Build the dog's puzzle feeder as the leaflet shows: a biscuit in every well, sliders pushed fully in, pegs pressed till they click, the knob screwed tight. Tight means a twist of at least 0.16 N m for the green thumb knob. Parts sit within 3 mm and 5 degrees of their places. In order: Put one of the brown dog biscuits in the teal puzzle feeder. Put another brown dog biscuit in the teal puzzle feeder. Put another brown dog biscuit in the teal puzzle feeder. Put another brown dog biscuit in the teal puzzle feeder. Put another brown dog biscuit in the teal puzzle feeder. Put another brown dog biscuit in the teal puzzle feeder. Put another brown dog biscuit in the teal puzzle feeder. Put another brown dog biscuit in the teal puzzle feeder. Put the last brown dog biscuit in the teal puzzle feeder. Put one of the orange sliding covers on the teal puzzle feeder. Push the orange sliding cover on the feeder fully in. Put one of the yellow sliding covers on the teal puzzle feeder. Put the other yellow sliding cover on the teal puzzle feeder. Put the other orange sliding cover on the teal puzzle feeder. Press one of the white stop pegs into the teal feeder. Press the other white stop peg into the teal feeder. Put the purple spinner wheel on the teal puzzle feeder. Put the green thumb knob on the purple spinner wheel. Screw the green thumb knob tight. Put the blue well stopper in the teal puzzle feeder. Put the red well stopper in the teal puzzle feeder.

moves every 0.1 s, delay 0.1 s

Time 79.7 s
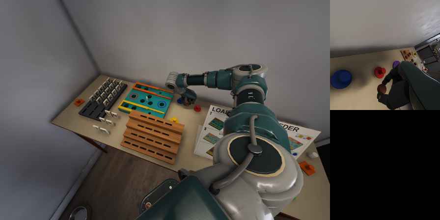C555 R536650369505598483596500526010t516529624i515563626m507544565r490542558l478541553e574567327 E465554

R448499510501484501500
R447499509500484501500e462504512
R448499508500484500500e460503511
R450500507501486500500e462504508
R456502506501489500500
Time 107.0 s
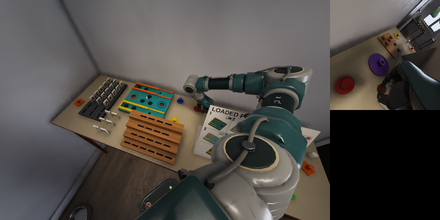C555 R557647353499600491599500488010t516529624i515563626m507544566r490543558l479541553e593560315 E465554

R450504516501488500500
R450503516501490500500
R450503516500491500500
R449503515500490500500
R449503515501489500500
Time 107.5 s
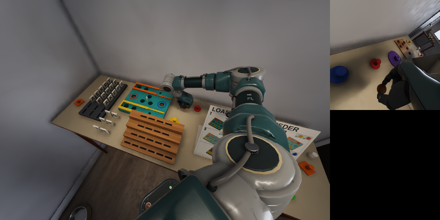C555 R530649362501600491600500508010t516529624i515563626m507544566r490543558l479541553e573569327 E465554

R449503515501489501500e457508514
R450503515500489501500e456506512
R449503514500488500500e454505510
R449504514501488500500
R449503514501489500500
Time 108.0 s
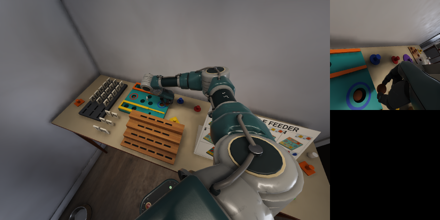C555 R503651371503600491596500529010t516529624i515563626m507544566r490543558l479541553e550574334 E465554

R450503513501489500500
R453505512501490501500
R458507511501493501500
R472510507501496500500
R485511503
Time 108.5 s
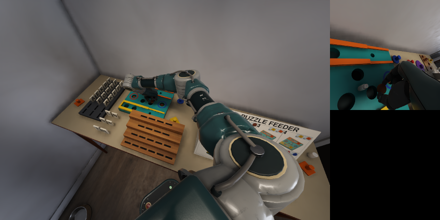C555 R480654378504600492590500544010t516529624i515563626m507544566r490543558l479541553e525577334 E466554

R496507500
R500502499
hold
hold
hold
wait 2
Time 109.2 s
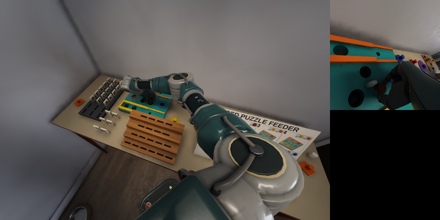C555 R476657379504600492589500545010t516529624i515563626m507544566r490543558l479541553e519579332 E466554

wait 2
R501502498
R502505498t500504499i501496499
Rt500501500i500499500
Rt500499500i500501500
Ri500501500
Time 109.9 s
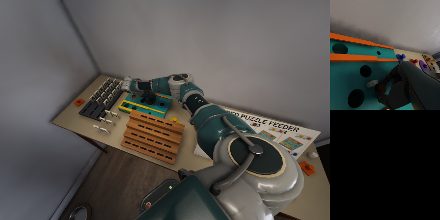C555 R477659379504600492589500545011t516528624i515564626m507544566r490543558l479541553e519580332 E466554

Rt500498500i500502500
Rt500497500i500502500
Ri500503500
Rt500499500m500500502r500498503l500498502
Rm499501504r500498504l500499504
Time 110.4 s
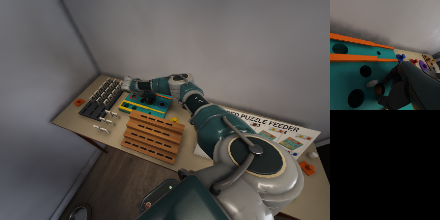C555 R477659379504600492589500545015t515525624i515567626m507544566r490543558l479541553e519580332 E466554

Rm499499506r500499502
R500498499r500500502l500500503
R502492499m500499504r500500502
R505486500t500498500i500502499l500500502
R518484503t500497500m500500502r500500502e519489507
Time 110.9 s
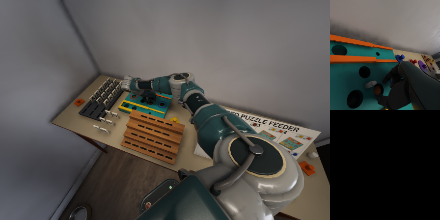C555 R477657379504600492589500546016t515525624i515569626m506543573r490541563l478540558e520580332 E466554

R531485505i500502500r500500502e530488508
R542488502500501500500r500500502l501499501e541490506
R547492495e546492503
R551494489500502500500
R552495485500504500500
